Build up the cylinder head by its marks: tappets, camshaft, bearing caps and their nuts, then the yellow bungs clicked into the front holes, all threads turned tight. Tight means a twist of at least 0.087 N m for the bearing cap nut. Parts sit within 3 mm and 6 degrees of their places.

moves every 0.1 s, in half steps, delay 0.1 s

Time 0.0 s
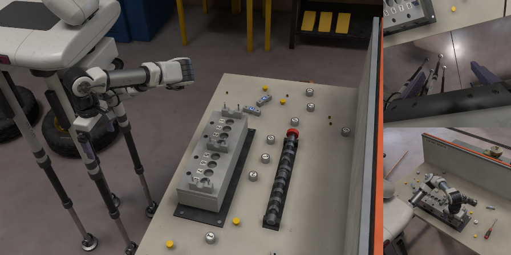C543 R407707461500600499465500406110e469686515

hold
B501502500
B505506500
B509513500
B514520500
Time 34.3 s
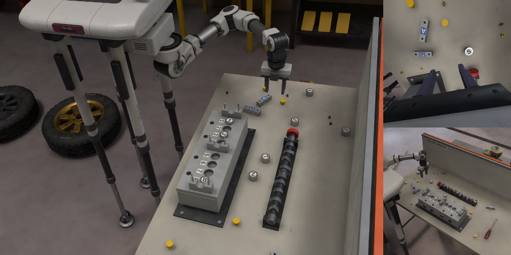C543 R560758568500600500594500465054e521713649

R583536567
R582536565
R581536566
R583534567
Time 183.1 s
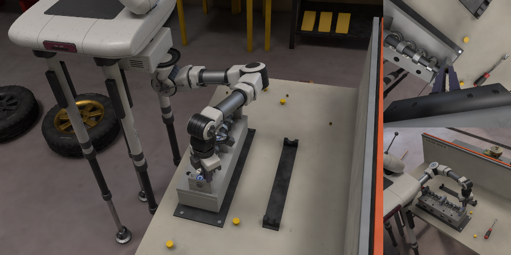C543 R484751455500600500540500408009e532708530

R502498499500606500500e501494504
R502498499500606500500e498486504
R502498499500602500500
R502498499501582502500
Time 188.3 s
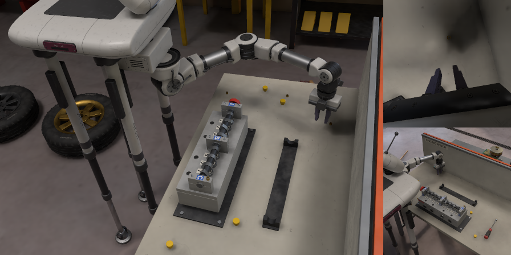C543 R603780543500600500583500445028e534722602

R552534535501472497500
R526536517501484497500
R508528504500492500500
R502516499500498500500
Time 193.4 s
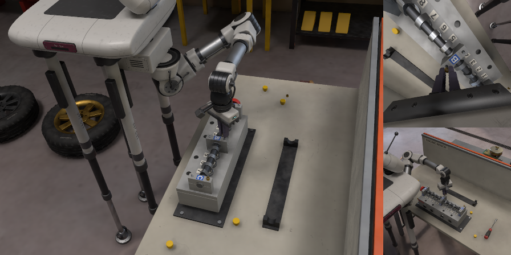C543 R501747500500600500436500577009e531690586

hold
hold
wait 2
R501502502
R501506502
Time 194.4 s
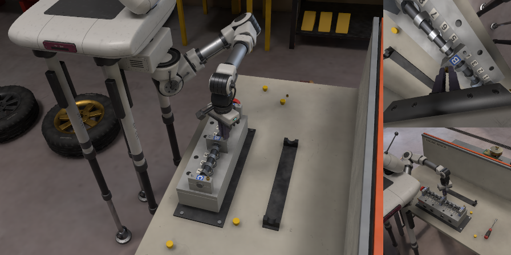C543 R502749500500600500436500577009e531691586

R500508500
hold
hold
R500502500500544500500
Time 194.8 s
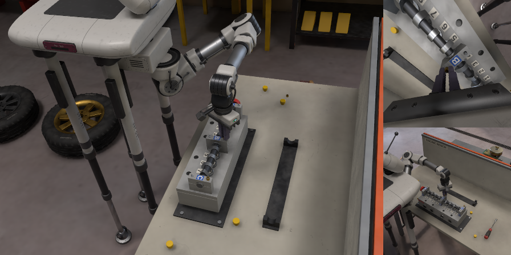C543 R502750500500600499436501577009e531692586

R500502500500588500500e521548488
R500502500501606502500
R500502500500608500500
R500502500500608500500e520554487
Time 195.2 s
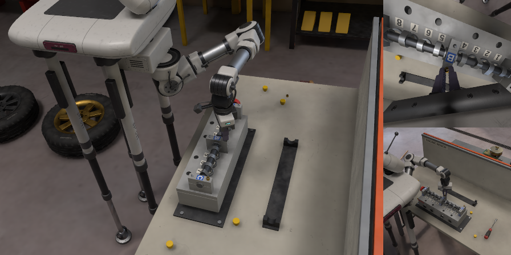C543 R502750500500600500491500600009e535699585

R501502502500608500500
R501502502500608500500e506518494
R501502502500608500500e499502496
R501502502500608500500e498496501
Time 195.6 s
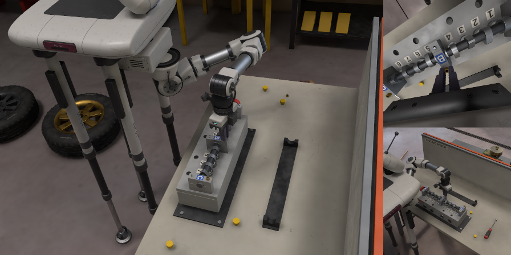C543 R502750499500600499564500577009e538707582

R501502502500608500500e500502500
R501502502500608500500e499498503
R502502503500608500500e501506497
R502502503500608500500e498498501
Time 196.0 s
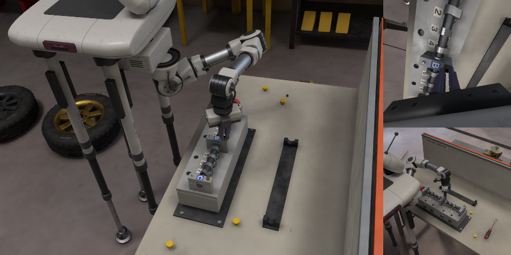C543 R501750499500600500600500508009e538707582

R502502503500608500500e500502500
R502502503500608500500e498496501
R504502502500608500500e500502500
R504502502500608500500e498498501
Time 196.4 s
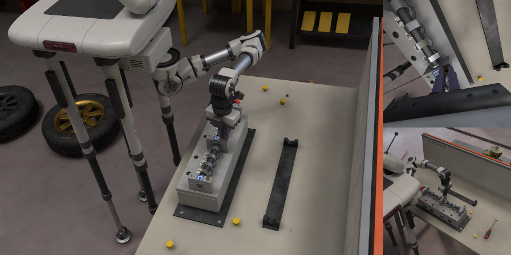C543 R501750499499600500582500443009e538707582

R504502502499608498500e500504500
R504502502499608498500e498498501
R504502502499608498500e500502500
R504502499500608500500e499496498
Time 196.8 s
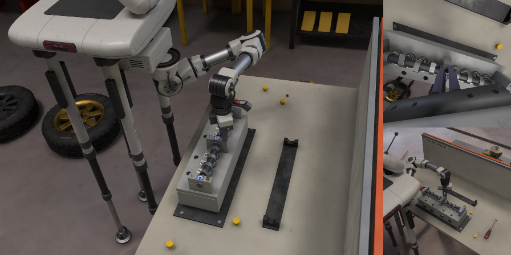C543 R501750500499600500517500401009e538707582

R504502499502608499500e502500499
R504502499499608498500e498496501
R504504499499608498500e501504502
R504504499499608498500e499498503
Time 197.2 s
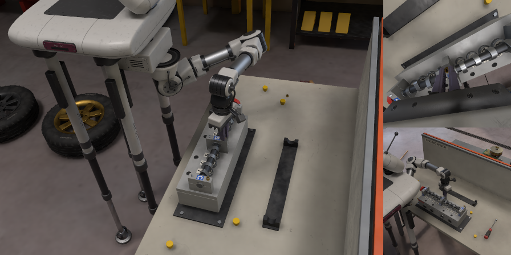C543 R501750500499600500434500425009e538707582

R504504499499608498500
R502504499498608501500
R502504499498600501510e509542489
R502504499498564501508
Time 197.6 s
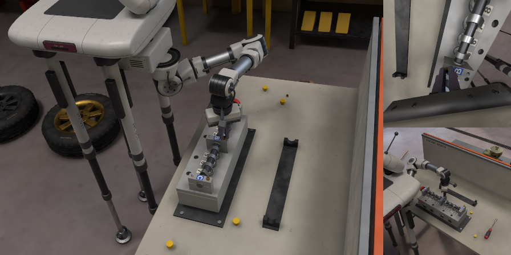C543 R501750500500600500400500494009e539711581

R502504499500526500500
hold
hold
hold
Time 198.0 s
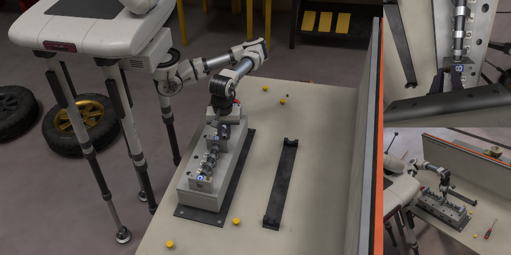C543 R502751500500600500401500514017e539714580

hold
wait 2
R500498500500456500500
R500498500500410500500
R500498500499392498500
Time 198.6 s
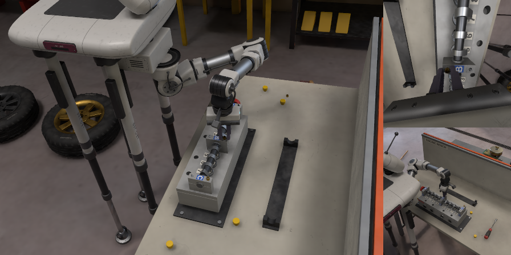C543 R502751500500600500400500502017e539713580

R500500500500392500500
R500500500500390500500
R500498500500390500500e480442516
R500498500500392500500
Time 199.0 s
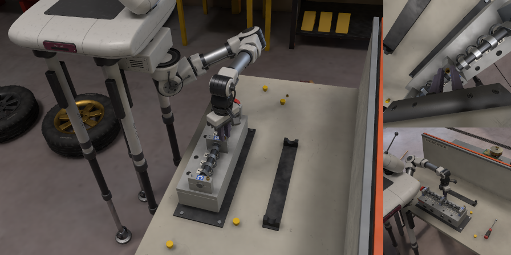C543 R501751500500600500430500429017e536703584

R500500500500392500500e491476504
R502500499500390500500e498496501
R500500500500390500500e502504499
R500498500500392500500e502506499
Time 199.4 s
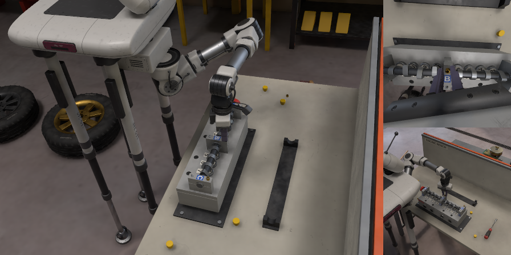C543 R502751500500600500502500400017e533696585

R499498498500392500500e500500500
R500500500500392500500e502506499
R500500500500390500500e498496501
R500500500500390500500e500500500
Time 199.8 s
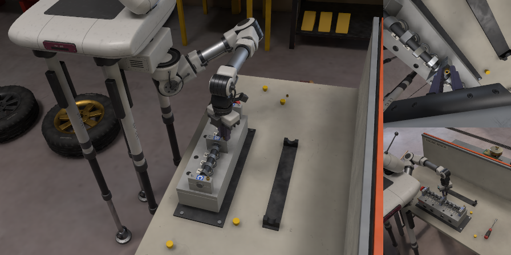C543 R502750500500600500574500432017e534696585

R500498500500392500500e498496501
R500500500500392500500e500500500
R500500500500390500500e502504499
R500500500500390500500e499500498
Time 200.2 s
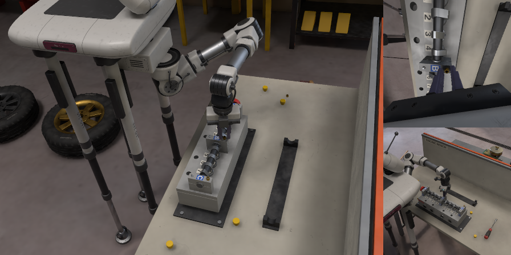C543 R502750500500600500600500506017e533696585

R500498500502392499500e502504496
R500498500502392499500e497494499
R502500499500392500500e498498501
R502500499500390500500e498496501
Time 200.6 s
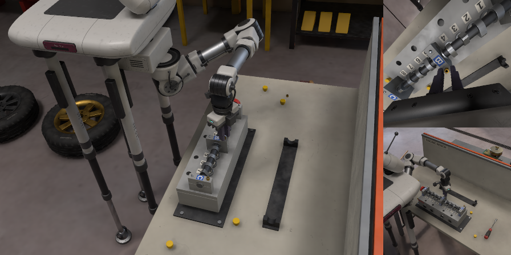C543 R501750500500600500565500576017e533696585

R500500500500390500500e502502499
R500500500500390500500e502506499
R500500500500398500483e500502500
R500498500500436500500
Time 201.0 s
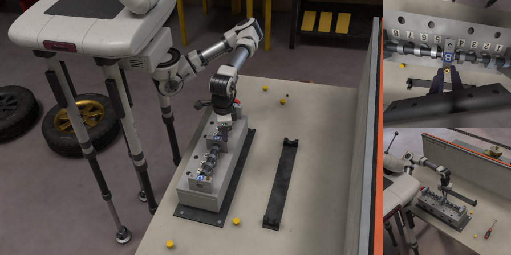C543 R502750500500600500489500599017e534696585

R500498500502484499500
R500500500500542500500
R500502500500588500500e520550487
R500502500500608500500
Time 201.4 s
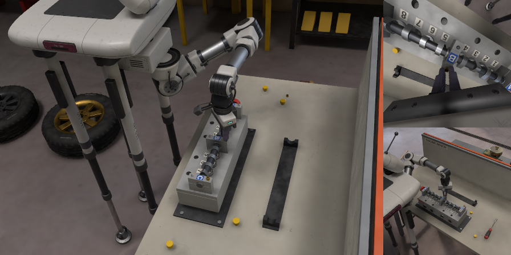C543 R502750500500600500474500597010e534697585

R500502500500612500500
R500502500500612500500e508524494
R500502500500612500500e505516497
R501502502500612500500e500502500
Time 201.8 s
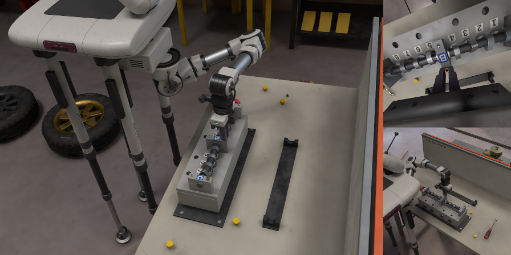C543 R502750500500600500543500590009e537706582

R501502502500612500500e499498503
R501502502500612500500e498492504
R501502502500612500500e500502500
R502502503500610500500e498500501
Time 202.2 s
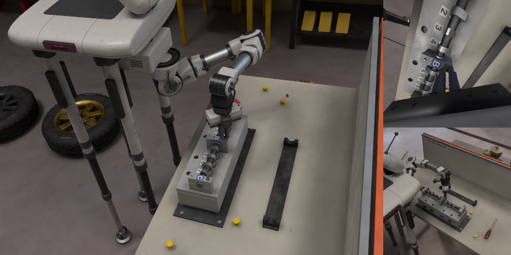C543 R501750499500600499598500519009e537706582

R502502503500610500500e501508497
R502502503502612499500e500500500
R504502502502612499500e497488502
R504502502500612500500e498496501
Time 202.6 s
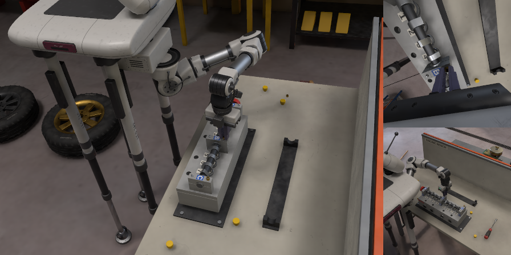C543 R501750499500600499587500450009e538707582

R504502502500612500500e499500498
R506502501502612499500e502502499
R506502501499610498500e498498501
R506502501499610498500e500502500
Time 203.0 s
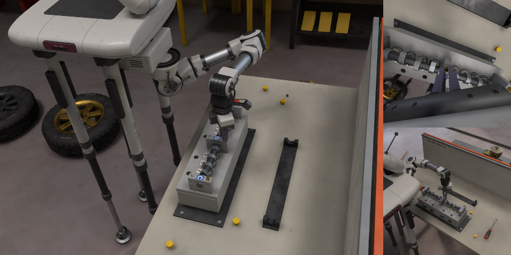C543 R501750500499600500522500402009e538707582

R504502499499610498500e497490502
R504502499499612498500e499502496
R504502499499612498500e498496501
R504502499499612498500e501506497
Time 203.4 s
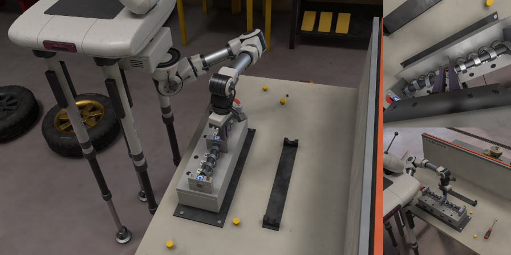C543 R501750500499600500436500424009e538707582

R503502498499610498500
R503502498500610500500
R503502498500604500510
R503502498497566499508
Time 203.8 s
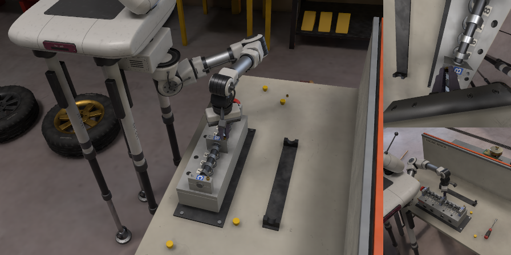C543 R501750500500600501400500495009e539712580

R503502498497526499500
hold
hold
hold
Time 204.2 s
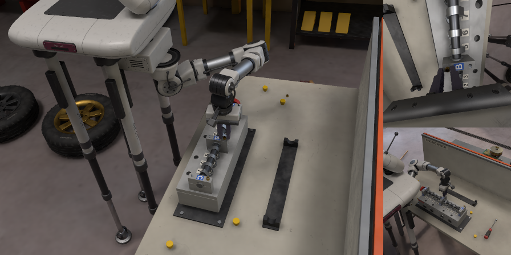C543 R502750500500600500403500525017e540716579

hold
hold
hold
R500500500500454500500
R498500501500410500500e484432523
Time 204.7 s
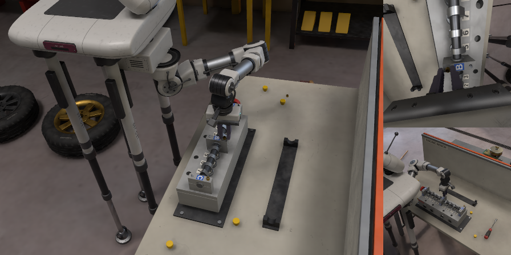C543 R502750500500600500402500521017e540716579

R498500501500392500500e474406529
R500500500500392500500
R500500500501392502500e485460510
R500500500501392502500
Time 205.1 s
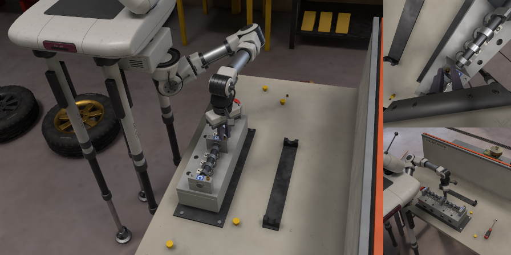C543 R502750500500600500416500446017e536701584

R500500500500390500500e484462508
R500498500499390498500e495488503
R500500500500392500500e500500500
R500502500500392500500e503508498
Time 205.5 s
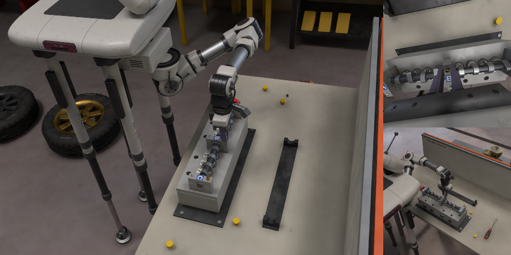C543 R501750500500600500481500402017e533696585

R500500500500390500500e498496501
R500498500500390500500e500500500
R500500500500392500500e498498501
R500502500500392500500e500504500
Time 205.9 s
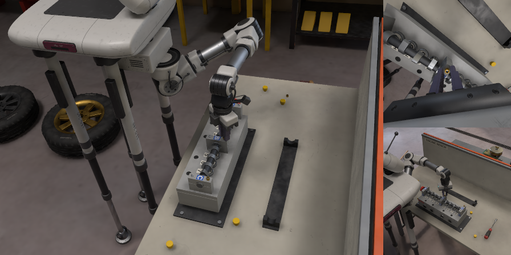C543 R502750500500600500558500418017e533696585

R500500500500390500500e502506499
R500498500500390500500e500500500
R500500500500392500500e502506496
R500500500500392500500e498496501
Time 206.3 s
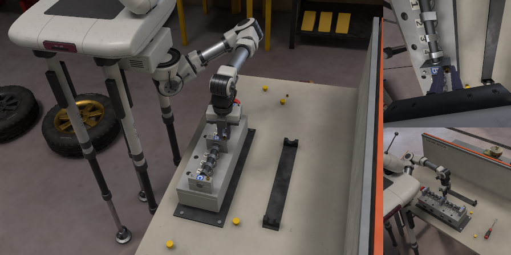C543 R502750500500600500597500475017e533696585

R500500500500392500500e499498498
R500500500502390499500e497492499
R500500500502390499500e501500497
R500500500500392500500e502506499
